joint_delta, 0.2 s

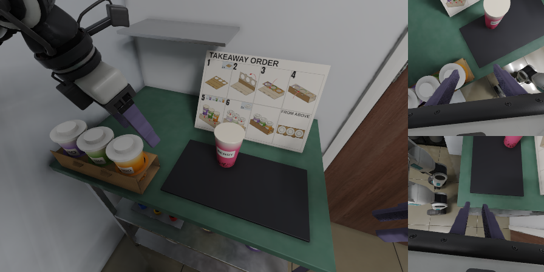R joints 10 70 3 121 -79 90 -45, 367 -284 143, 10 49 -87, 98 -20 0, 30. L joints 98 64 -71 126 -83 94 38, 407 226 244, 28 -14 -95, -44 -90 0, 85. Torso joints 336. Base. Head 14 44. Camera 150 19 510, 71 17 -69, 23 -97 0

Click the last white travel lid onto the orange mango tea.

done
